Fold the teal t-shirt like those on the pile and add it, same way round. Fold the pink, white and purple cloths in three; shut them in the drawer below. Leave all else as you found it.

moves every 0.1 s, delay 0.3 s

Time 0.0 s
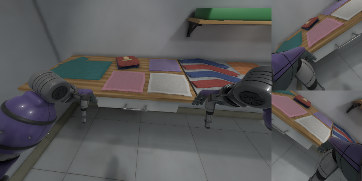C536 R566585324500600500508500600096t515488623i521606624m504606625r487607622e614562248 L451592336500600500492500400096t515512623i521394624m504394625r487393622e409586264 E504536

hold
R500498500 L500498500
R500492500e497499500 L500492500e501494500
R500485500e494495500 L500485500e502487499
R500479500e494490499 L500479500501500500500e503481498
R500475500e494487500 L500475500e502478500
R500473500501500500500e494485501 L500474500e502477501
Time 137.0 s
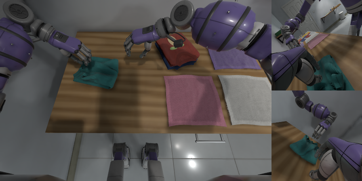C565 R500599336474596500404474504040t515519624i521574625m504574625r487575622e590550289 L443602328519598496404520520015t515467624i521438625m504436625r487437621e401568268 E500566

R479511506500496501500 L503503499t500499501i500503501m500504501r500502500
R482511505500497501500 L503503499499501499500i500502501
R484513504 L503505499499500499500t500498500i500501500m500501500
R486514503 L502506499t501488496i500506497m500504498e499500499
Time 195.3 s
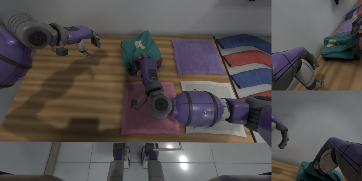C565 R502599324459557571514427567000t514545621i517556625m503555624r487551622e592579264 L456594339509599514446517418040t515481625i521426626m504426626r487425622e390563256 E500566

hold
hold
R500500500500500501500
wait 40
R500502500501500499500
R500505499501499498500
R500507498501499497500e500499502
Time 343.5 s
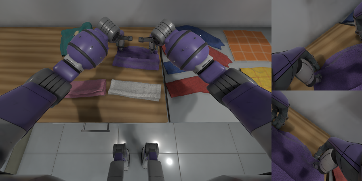C565 R525624364500600497505503600000t515543622i522558625m503557625r487552622e572576282 L482624371500600502493502400014t516463622i521436624m504433624r488435621e436577284 E500566

L500500498i500502500
L500500498t500498500
L499501497i500502500m500502500r500501500
L499501497t500497500i500503500m500502500r500502500
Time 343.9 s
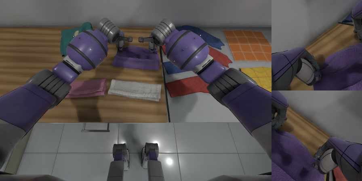C565 R525624364500600497505503600000t515543622i522558625m503557625r487552622e572576282 L482624370500600502493502400007t516460621i521440623m504436624r488439621e436578284 E500566

L499501497m500502500
L500501497t500497499i500504499m500502500r500502500
L500501497t500496499i500505499m500503500r500502500
L500501498r500502500
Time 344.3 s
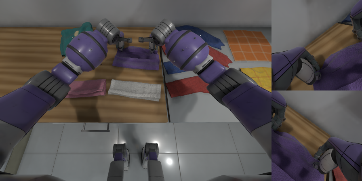C565 R525624364500600497505503600000t515543622i522558625m503557625r487552622e572576282 L481624369500600502493502400005t516459622i521440624m504438624r488441621e435578283 E500566

L500501498
L500501497t500495498i499505498m500502499r500502500
hold
Lm500502499
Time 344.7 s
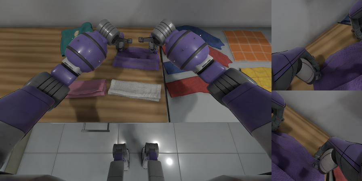C565 R525624364500600497505503600000t515543622i522558625m503557625r487552622e572576282 L481624368500600502493502400003t516459622i521441625m504440625r488443621e434579282 E500566

Li500505499
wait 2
R500498500502500500500 L500498500501501500500
R500495499503500500500 L500495500502501500500
R500492499503501500500 L500492499503500500500
R500491498504501500500 L500491498503499500500
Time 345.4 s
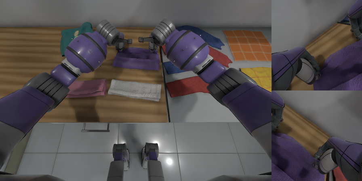C565 R525624364500600497505503600000t515543622i522558625m503557625r487552622e572576282 L481624367500600502493502400002t516459622i521442625m504441624r488445621e434579282 E500566

R500491497504501500500 L499491498503500500500
R500491496504501500500e507499498 L500491497503500500500e492499498
R500491496505501499500 L500491496503500500500
R500492496505501499500 L500491496504500499500
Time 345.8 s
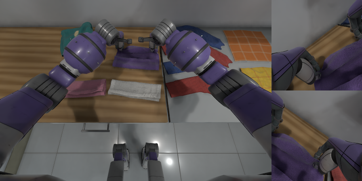C565 R525621364500600502506498600000t515543622i523558625m503557625r487552622e573576281 L481621367500600505493505400002t516459622i521442625m504441624r488445621e432579281 E500566

R499494495505500500500 L499493495504500499500
R499495494506500500500 L499495494504500500500
R499497492508501499500 L499497493507500500500
R499499491510501499500 L499499492510501499500
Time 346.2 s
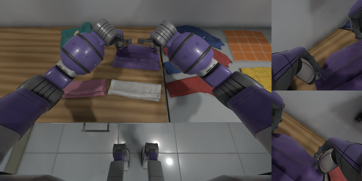C565 R525617362501600509507491599000t515543622i523558625m503557625r487552622e576577280 L481617366501599510493510401002t516458622i521442625m504441624r488445621e429579280 E500566

R499499488511501499500 L499500489511501499500
R499499487512501499500 L499499488512500499500
R499500486512501499500 L499500487512500499500
R498501485512500499500 L499500486512501499500t500495499
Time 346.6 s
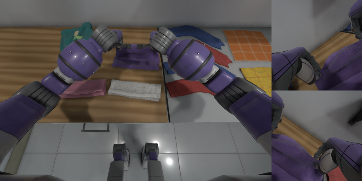C565 R524615360502598520508480598000t515544622i523558625m503557625r487552622e578579275 L481615363502598520492520402002t516458622i521442625m504441624r488445621e426582275 E500566

R498501484512500499500 L499501485512501499500
R498501485512500499500 L499501486512501499500
R498501486511501500500e504507485 L499501487511501499500t500495498i500506498m500502500r500501500
R499502487511501500500 L499501488511501499500
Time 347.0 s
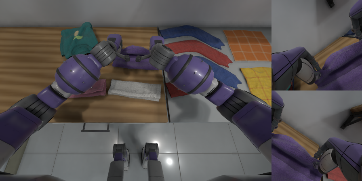C565 R524615355504593536508463593000t515544622i523558625m503557625r487552622e581584268 L480615358503593537492537407001t516458622i521442625m504442624r488445621e422587266 E500566

R499502488510501499500 L500502488510500499500e497507480
R499503488510500499500 L500503488510500499500
R499502489509501499500 L499502490509500499500i499506498
R499503489509501499500 L498503491509500500500
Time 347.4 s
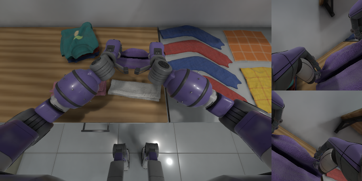C565 R523615349504586551508448585000t515544622i523558625m503557625r487552622e583587261 L480615353505586551492552415000t516457622i521441625m504442624r488445621e420591256 E500566

R499502490508501499500 L499503491508500500500
R499504491507500499500t504522489 L500504491507501499500
R499503492506500499500 L500502493507501499500
R499502493506500499500 L499502494506500500500
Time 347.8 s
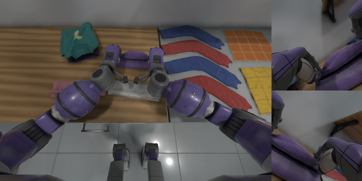C565 R523615345506578562508437577000t515544622i523558625m503557625r487552622e583590256 L480615349506578562492563423000t516457622i521441625m504442624r488446621e420593248 E500566

R500501496 L499502496503500500500
hold
L500500500
hold
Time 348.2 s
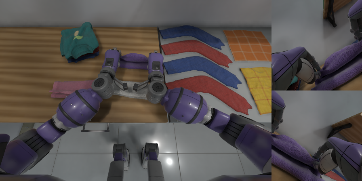C565 R522616342508572570507430571000t515544621i523558625m503557625r487552622e582592252 L480616346508571570492570429000t516457622i521441625m504442624r488446621e421596241 E500566

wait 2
R500500498501500500500 L500500498501500500500
R499500497 L500500497502500500500
R499500495502500500500 L500500495502500500500
R499500495 L500500495502500500500
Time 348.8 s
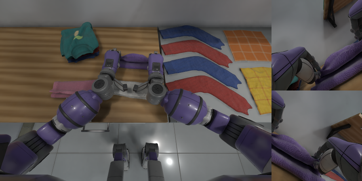C565 R523616341508571570507429571000t515544621i523558625m503557625r487552622e582592252 L479616346508571570492570429000t516457622i521441625m504442624r488446621e421596241 E500566

R500501495502500500500t503515493i497486494m501493497r500501500 L499501495
R500500496t501501500i498495498m501498499r500505500 L499501496501500500500t500495499
R500501497t500491503i499500500m501502500r500507500 L499500497t500498500i500505499r500499500
R500500497t501489503i500501500m501502500r500507500 L500500497t499506502i500500499m500498501r500495500
